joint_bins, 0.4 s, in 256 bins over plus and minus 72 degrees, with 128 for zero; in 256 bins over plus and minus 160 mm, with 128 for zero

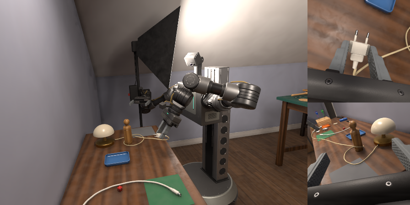R joints 54 33 -32 136 -51 -31 -86, 510 -46 165, 57 82 -7, 82 -57 0, 110. L joints 138 68 -114 115 -74 5 140, 526 434 126, 54 -11 -84, -1 -99 12, 34. Torso joints 504. Camera 808 1214 488, -30 -92 -24, -94 33 -5

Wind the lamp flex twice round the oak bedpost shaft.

128 128 128 128 128 128 128 255 128 130 121 94 126 132 106 0 127
